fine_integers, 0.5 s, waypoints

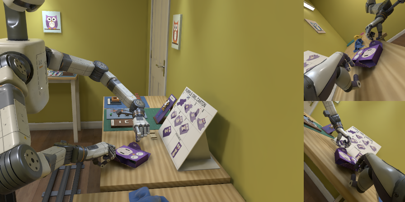R 396 -106 29, 54 24 -80, 73 33 59, 9, tips 17 30 106, 18 65 108, 6 44 74, -10 40 66, -22 39 60. L 533 46 34, 1 -49 -87, -1 87 -49, 16, tips 18 -25 107, 17 -68 108, 6 -44 75, -10 -40 66, -21 -39 59. Base. Camera 388 -1114 593, 17 94 -28, 99 -16 3
39587,-10577,2867,14621,22692,7457,949,1708,2960,10649,1770,6457,10783,611,4360,7446,-1002,4023,6642,-2163,3889,6004,53286,4643,3410,-255,30344,-7920,1560,1755,-2519,10664,1740,-6792,10772,598,-4365,7457,-975,-4045,6615,-2092,-3913,5926,0,0,0

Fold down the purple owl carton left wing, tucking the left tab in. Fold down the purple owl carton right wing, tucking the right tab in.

39654,-10385,2121,14634,22693,7464,960,1708,2899,10620,1766,6447,10782,603,4375,7404,-1016,4087,6611,-2153,3870,5932,53177,4460,2574,-257,30343,-7916,1556,1759,-2510,10666,1736,-6803,10777,593,-4368,7470,-982,-4056,6547,-2143,-3941,5876,0,-5,0
